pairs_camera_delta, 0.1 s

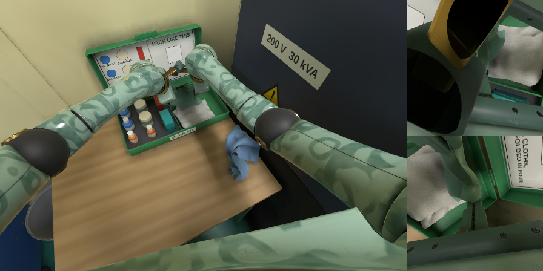R -24 -195 731, -8 7 99, -22 -97 5, 2. L -116 -168 701, 18 -7 98, 38 93 0, 3. Base. Head -11 56. Camera 617, 0 -56 -83

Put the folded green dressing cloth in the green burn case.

R: position x=+5 y=+9 z=-2 rotation rx=-1.0 ry=+0.7 rz=-1.7 grip=+2 | L: position x=+4 y=+10 z=+0 rotation rx=-0.6 ry=+0.1 rz=-0.3 grip=+2 | base forward=+0 left=+0 turn_left=+0.0 | head pan=+0.1 tilt=+0.0
